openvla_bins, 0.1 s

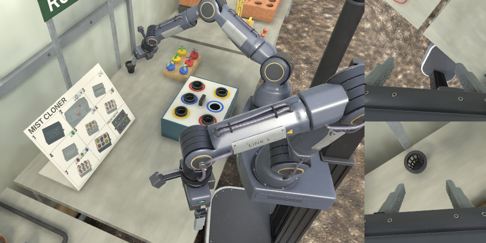R -212 -314 1573, -38 32 87, 76 -42 49, 73. L 25 205 775, -3 69 72, -22 -71 67, 110. Base. Camera 1025, 3 -69 -72

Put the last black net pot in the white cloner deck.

114 123 136 132 120 120 170 128 128 128 128 128 128 255 128 128 128
